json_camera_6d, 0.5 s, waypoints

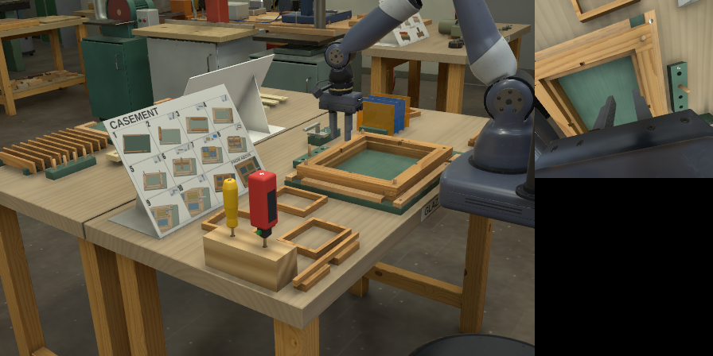R 202 -118 1635, 5 93 37, -80 -19 58, 32. Base. Camera 642, -4 -93 -38
{"arm": {"position": [0.202, -0.118, 1.635], "rotation": [-0.604, 0.324, -0.728, -0.795, -0.186, 0.577], "gripper": 0.032}, "base": [0.000, 0.000, 0.000]}

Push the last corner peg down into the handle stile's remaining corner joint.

{"arm": {"position": [0.126, -0.132, 1.770], "rotation": [-0.604, 0.321, -0.729, -0.796, -0.193, 0.574], "gripper": 0.032}, "base": [0.000, 0.000, 0.000]}
